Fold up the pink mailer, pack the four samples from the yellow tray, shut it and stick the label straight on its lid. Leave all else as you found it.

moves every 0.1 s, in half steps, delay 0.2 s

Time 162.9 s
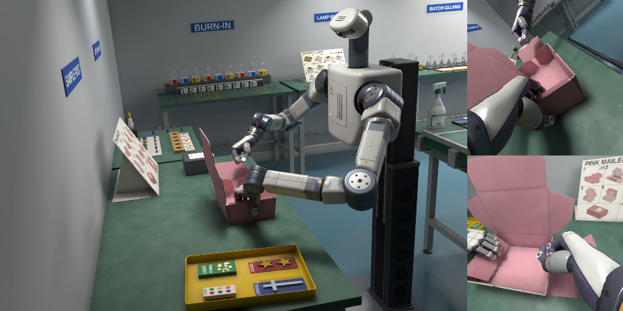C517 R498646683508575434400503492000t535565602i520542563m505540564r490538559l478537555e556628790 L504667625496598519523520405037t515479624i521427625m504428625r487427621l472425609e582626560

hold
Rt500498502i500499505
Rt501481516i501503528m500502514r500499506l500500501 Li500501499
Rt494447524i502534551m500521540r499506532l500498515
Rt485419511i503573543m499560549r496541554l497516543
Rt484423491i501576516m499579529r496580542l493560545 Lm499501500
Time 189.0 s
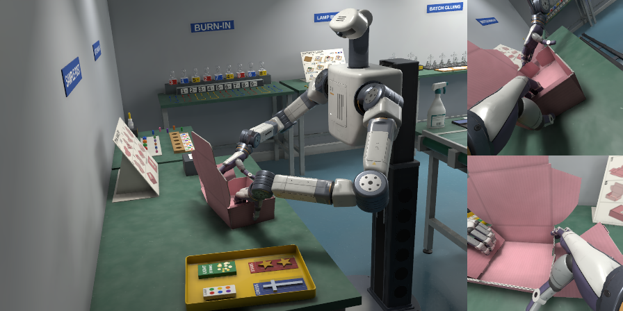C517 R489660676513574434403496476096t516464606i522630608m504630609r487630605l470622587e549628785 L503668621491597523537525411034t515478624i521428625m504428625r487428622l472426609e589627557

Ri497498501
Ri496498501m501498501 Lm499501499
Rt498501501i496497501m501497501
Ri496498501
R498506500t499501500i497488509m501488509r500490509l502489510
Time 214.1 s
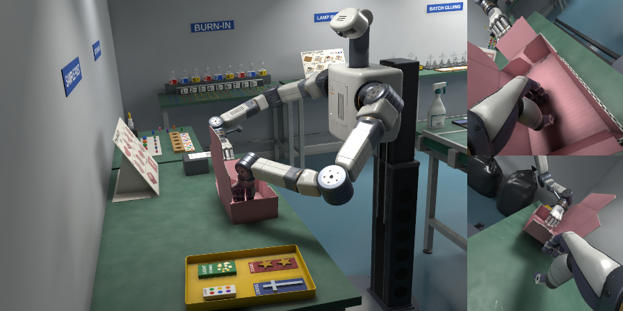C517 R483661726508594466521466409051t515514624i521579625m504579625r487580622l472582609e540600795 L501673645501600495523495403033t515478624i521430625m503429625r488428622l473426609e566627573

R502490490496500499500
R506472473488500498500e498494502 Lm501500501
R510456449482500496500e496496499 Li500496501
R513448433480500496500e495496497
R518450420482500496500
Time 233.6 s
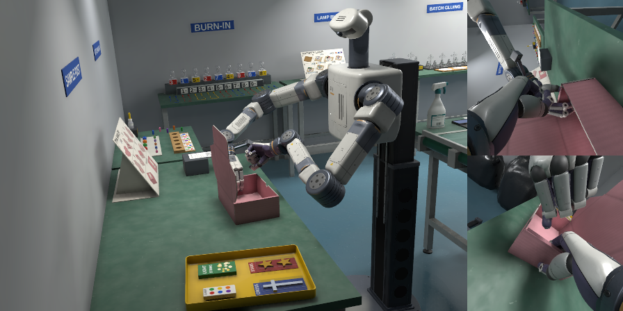C517 R492669685505597476523476406008t516537624i521559625m504560625r488561622l473563609e527603780 L502647682421558480529506405000t535435603i520458563m505460564r490463559l478463555e562636590

Rt500495500i500506500m500506500r500506500l500504500 L537460407500484482500
Rt500486500i500512500m500511500r500511500l500511500 L529480408512476480500
R500500500i500509500r500508500l500509500 L521492415518474479500
Ri500506500l500505500 L516498422523472478500
L514500429522474480500
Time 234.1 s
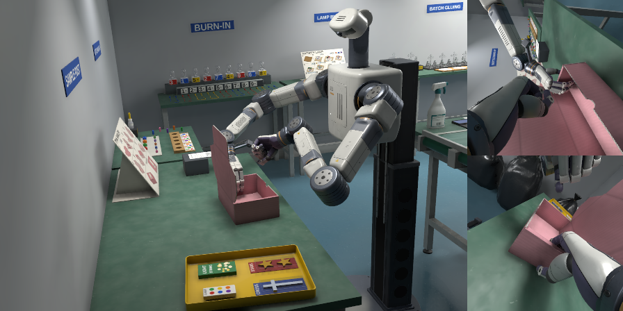C517 R492670685505597476522476406027t516527624i521569625m504569625r488570622l473573609e528603780 L510637663430566472538501408000t535435602i520458563m505460564r490463559l478463554e564629578

L509500453517480487500
L504502478
hold
hold
hold
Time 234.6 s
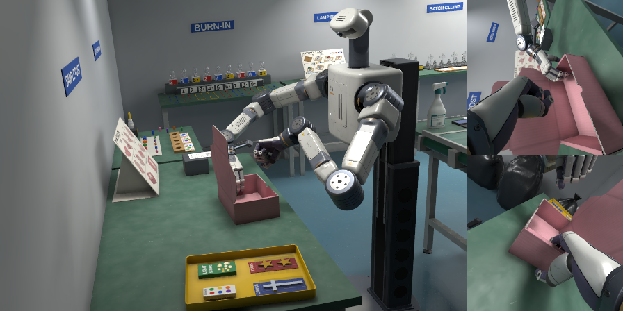C517 R492670685505597476522476406036t515522624i521572625m504572625r488573622l473575609e528603780 L513638651443577472553508415000t535435602i520458563m505460564r490463559l478463554e573629569

hold
hold
R502500498
hold
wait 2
R498456498502498500500 L506500473509490494500e517490477
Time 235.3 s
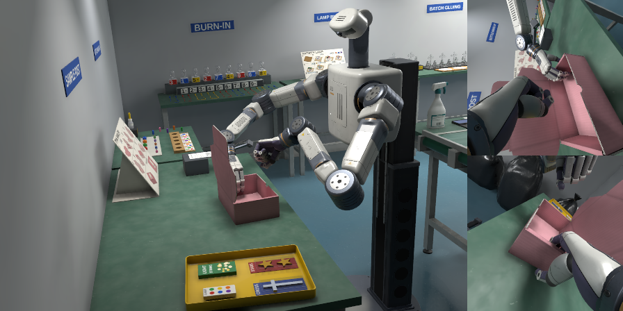C517 R492670685505597476522476406036t515522624i521572625m504572625r488573622l473575609e528603780 L513638651443577472553508415000t535435602i520458563m505460564r490463559l478463554e573629569

R496414497504496501500 L509500447517480485500
R494384501506496501500e491438515 L513500425524474480500
R497392514506496501500e496440518 L513500423524474480500
R492418549504502501500 L513502425524474480500
R487450583504510501500 L511502427524474480500
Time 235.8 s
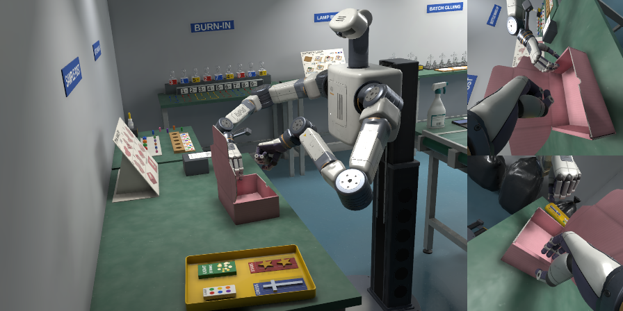C517 R492654685505598479524478405036t515522624i521572625m504572625r488573622l473575609e526597781 L515638641454585475564512424000t535435602i520458563m505460564r490463559l478463554e578627563

R484474609504514499500 L511502427524474480500
R485484615504516499500 L513500427524472480500
R485488613502516500500e558482557 L513502425524472480500
R487490606502516500500e555478550 L511502423524472480500
R492492570502510500500 L511504425522472482500
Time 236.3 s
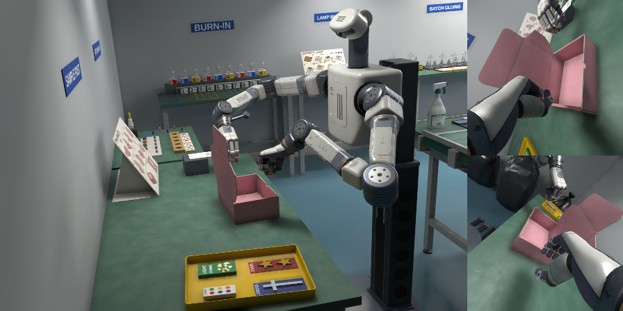C517 R489644707503598482516481403036t515522624i521572625m504572625r488573622l473575609e535589793 L519639624473595485581514443000t535435602i520458563m505460564r490463559l478463554e594620551

L509504424520470484500
L507504426517466487500
R498502498 L505504425516464489500
L504506429514462491500
L503506433509462494500
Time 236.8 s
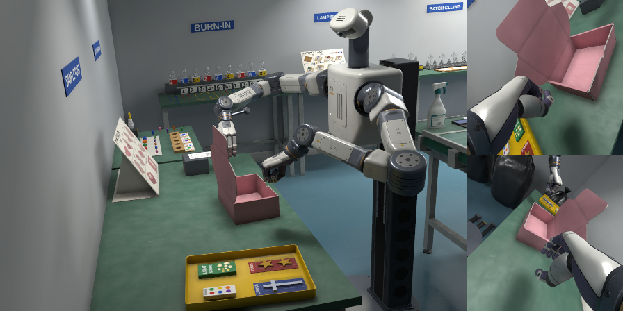C517 R487642718502598482510482402036t515522624i521572625m504572625r488573622l473575609e543586800 L522640604489599498595510471000t535435602i520458563m505460564r490463559l478463554e611606542

L500504437505460495500
L498504438505460497500
L496506440503460496500
L498506440500460498500
L497506442500460498500
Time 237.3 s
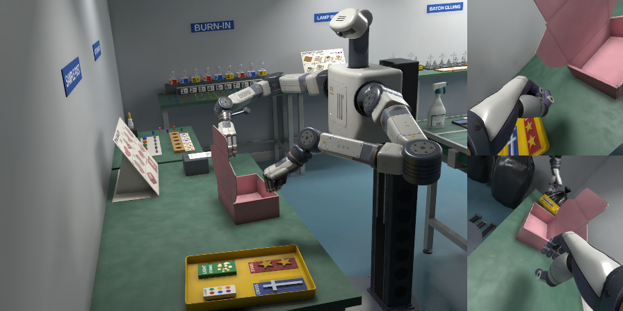C517 R487643718502598482510482402036t515522624i521572625m504572625r488573622l473575609e543586800 L522641590492600502600508501000t535435602i520458563m505460564r490463559l478463554e617600540

L498504440500458498500
L497506442500458498500
L497506442500458498500
L497506442500460498500
L497504446500462498500
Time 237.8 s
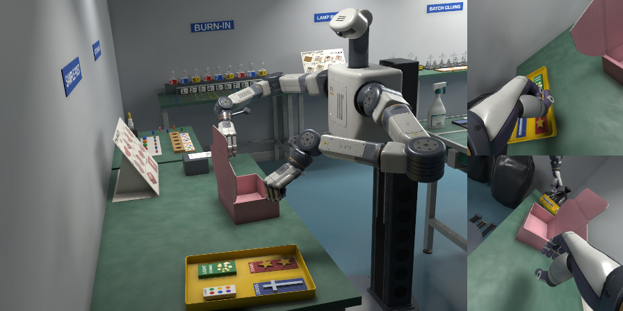C517 R487643718501598482510482402036t515522624i521572625m504572625r488573622l473575609e543586800 L522642576494600500594506534000t535435602i520458563m505460564r490463559l478463554e619598539

L497504465500474498500
L499502485
hold
hold
hold
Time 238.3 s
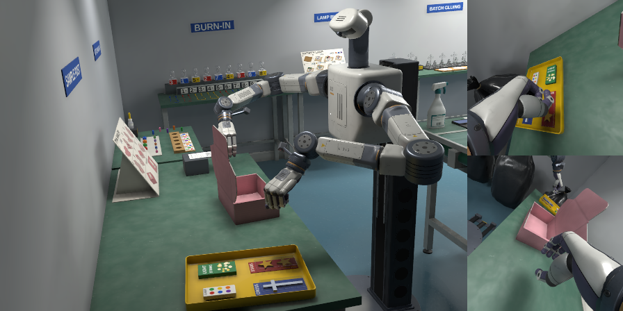C517 R487643718502598482510482402036t515522624i521572625m504572625r488573622l473575609e543586800 L521643567495600500584504554000t535435602i520458563m505460564r490463559l478463554e618600540

Lt500501501i500502504m500500501
Lt499513512i500506524m500502511r500502504l500500501
Lt494539523i501488552m500489541r500504524l502505511
Lt484559520i502450557m499458556r497474556l499494540
Lt482558508i503436537m499435545r497437556l495460552
Lt487539498i500449506m499446519r498436534l492431533
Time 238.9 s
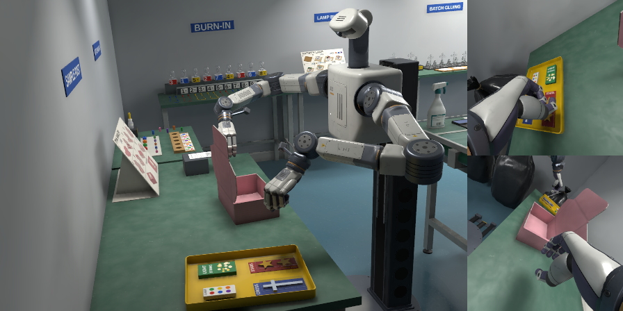C517 R487643718501598482510482402036t515522624i521572625m504572625r488573622l473575609e543586800 L521643567495600500584505554000t532461621i520458605m505458593r491468576l480467562e618600540

Lt494520496r500460506l496445508
Li499491498m500490499r500483498
Lt499503499r500490498l500490495
hold
L498502489500492500500t500490501i500509501m500511500r500504500l499501501
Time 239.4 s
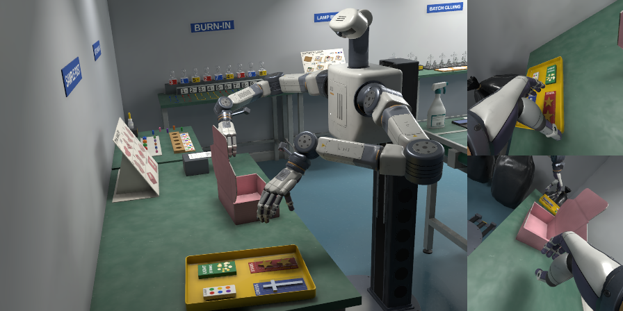C517 R487643718501598482510482402036t515522624i521572625m504572625r488573622l473575609e543586800 L521643567495600500584505553096t516512623i521394624m504395625r488397622l473401605e618600540

L498506469500478498500t500491501m500511500r500510500l500506503
L498510451502466498500t500492501i500507501m500505500r500505500l500506503
L497512442502460498500m499500500r500505500
L495514442500460498500i500502500m500501500e485512503
L495512442500458498500
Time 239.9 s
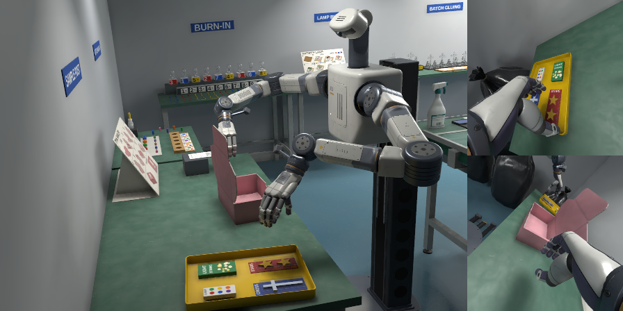C517 R487643718502598482510482402036t515522624i521572625m504572625r488573622l473575609e543586800 L521644561495600500575503566085t515503624i521403626m504403625r488401622l472403606e617601540

L495512444500460498500
L497512442500458498500
L497512442500460498500
L497512442500460498500
L495512442500460498500
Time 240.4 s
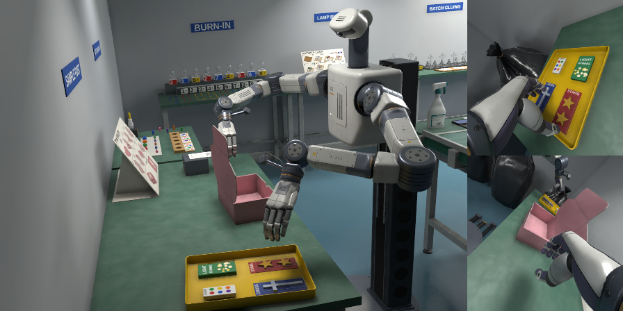C517 R487643718501598482510482402036t515522624i521572625m504572625r488573622l473575609e543586800 L520647547497600500548502587082t515502625i521405625m504404625r488404622l472403606e613605541

L495512442500458498500
L495514442500460498500
L495512442500460498500
L498512440500460498500
L497512442500460498500
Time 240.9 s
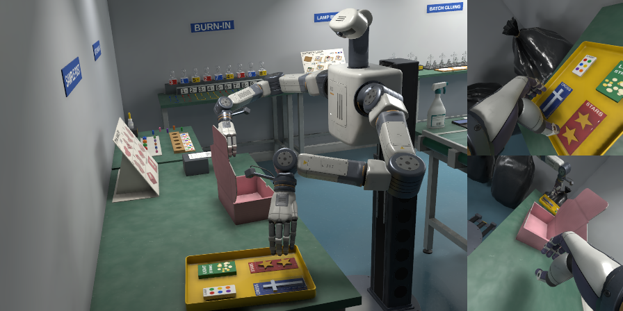C517 R487643718501598482510482402036t515522624i521572625m504572625r488573622l473575609e543586800 L520650533499600500517500599082t515502625i521405625m504404625r488404622l472403606e607610544

L497510453500466498500
L499506473500480498500
hold
hold
L500500502
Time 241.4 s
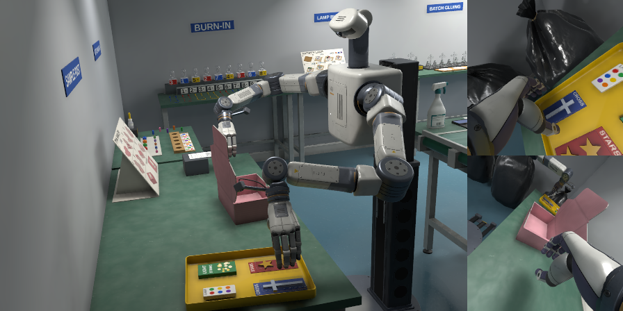C517 R487643718502598482510482402036t515522624i521572625m504572625r488573622l473575609e543586800 L519653522500600501491499600082t515502625i521405625m504404625r488404622l472403606e600614546

L500506500t500496500i500505500m500505500r500504500l500506502
L501538494
L505576487500498500500t500496500i500505500m500505500r500504500
L505594487t499500500i500501500m499500500r500503500
L504588493t500495500i500503500m500501500e504522511
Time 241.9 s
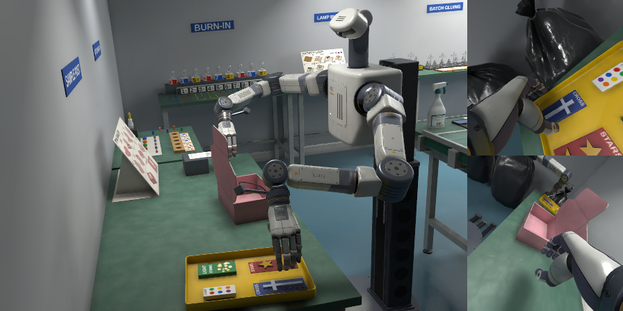C517 R487643718501598482510482402036t515522624i521572625m504572625r488573622l473575609e543586800 L519657522501600501491499600074t516498625i521410625m504409625r488408622l472409608e600614547

L502564498t500498500i500501500m500502500
L502544502t500496500i500503500m500502500
L500522502t499500500i500499500l501501501
hold
Lt500501500l501502501
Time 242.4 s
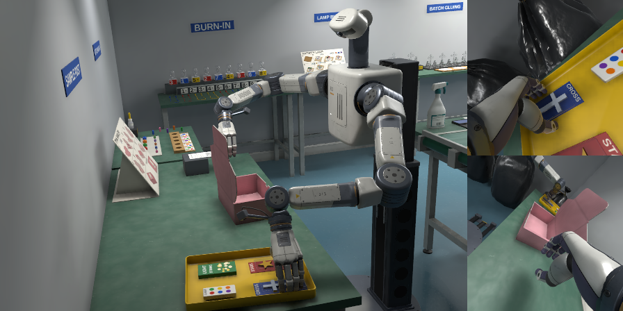C517 R487643718501598482510482402036t515522624i521572625m504572625r488573622l473575609e543586800 L520673521500600501490499599068t515494625i521413625m504411625r488410622l472409608e601619549

Ll500499500
hold
Lt500496500i500505500m500505500r500504500l500504500
Ll500504500
Li500505500r500504500
Lt500496500i500505500m500505500r500505500l499499499
